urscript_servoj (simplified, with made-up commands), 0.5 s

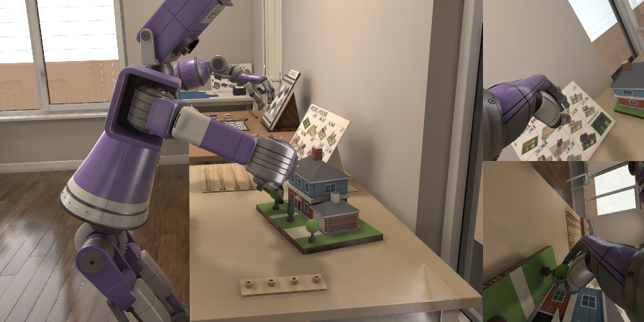R joints 92 30 -101 112 59 -26 -46, 401 103 68, 53 34 -77, -54 84 0, 18, tips 14 24 124, 15 69 125, 6 45 62, -10 43 56. L joints 131 110 -95 117 106 -44 -18, 421 413 317, 40 -14 -91, -85 31 -42, 12, tips 14 -33 124, 23 -61 125, 6 -61 125, -10 -40 66. Torso joints 464. Base. Camera 150 -1354 592, 10 96 -27, 99 -11 -2
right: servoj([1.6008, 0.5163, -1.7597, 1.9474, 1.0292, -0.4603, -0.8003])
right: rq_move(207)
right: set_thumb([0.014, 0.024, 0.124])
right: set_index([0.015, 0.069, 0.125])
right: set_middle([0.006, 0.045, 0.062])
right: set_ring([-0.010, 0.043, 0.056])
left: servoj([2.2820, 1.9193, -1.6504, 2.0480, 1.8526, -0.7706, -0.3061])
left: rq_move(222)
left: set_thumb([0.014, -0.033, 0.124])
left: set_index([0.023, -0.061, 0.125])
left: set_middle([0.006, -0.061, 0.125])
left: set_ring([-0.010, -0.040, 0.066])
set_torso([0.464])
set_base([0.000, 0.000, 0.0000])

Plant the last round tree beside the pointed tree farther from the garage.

right: servoj([1.5880, 0.5127, -1.7657, 1.9336, 1.0211, -0.4494, -0.8078])
right: rq_move(250)
right: set_thumb([0.016, 0.034, 0.122])
right: set_index([0.016, 0.057, 0.122])
right: set_middle([0.006, 0.044, 0.063])
left: set_thumb([0.015, -0.033, 0.124])
left: set_middle([0.006, -0.060, 0.125])
